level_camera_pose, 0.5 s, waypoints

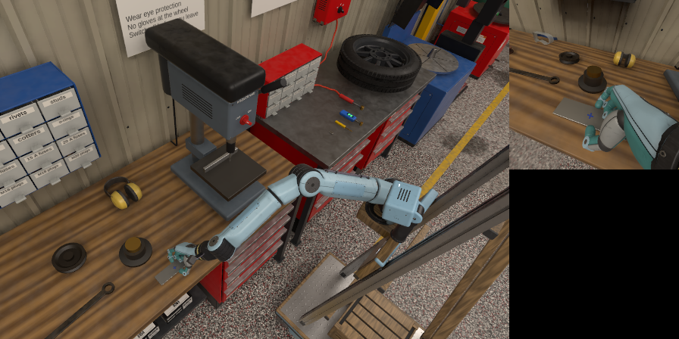R -191 1227 577, -38 87 -33, -73 -6 69, 24, tips 17 20 108, 17 73 108, 6 45 63, -10 42 56, -22 41 52. Camera 1312, 6 75 66, 100 -9 0
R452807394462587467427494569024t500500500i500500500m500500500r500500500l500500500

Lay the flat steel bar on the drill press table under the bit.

R468790421457585470428488568010t501518493i503482492m500500501r499501499l500500501
